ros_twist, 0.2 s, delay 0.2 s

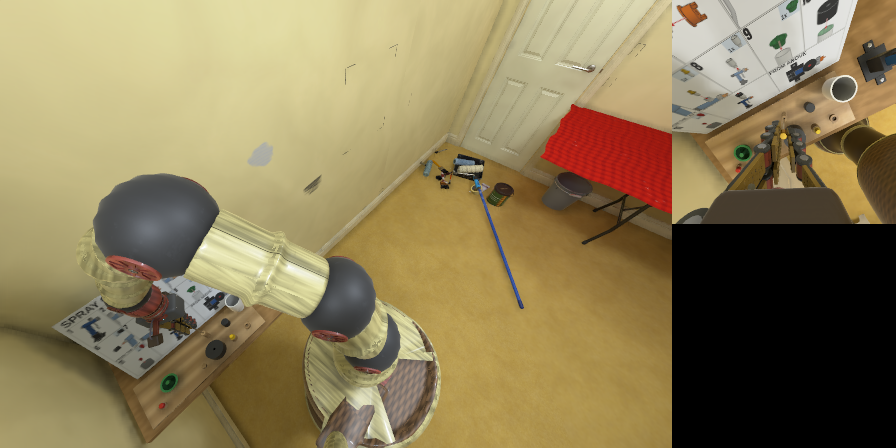R 503 266 161, 1 0 -100, -50 -87 -1, 9. Base. Camera 23 137 956, 37 -47 -80, -78 -62 1

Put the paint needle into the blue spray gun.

twist: {linear: {x: 0.000, y: 0.000, z: 0.003}, angular: {x: 0.00, y: 0.00, z: 0.00}}
gripper: {position: 0.007}
cmd_vel: {linear: {x: 0.000, y: 0.000}, angular: {z: 0.00}}
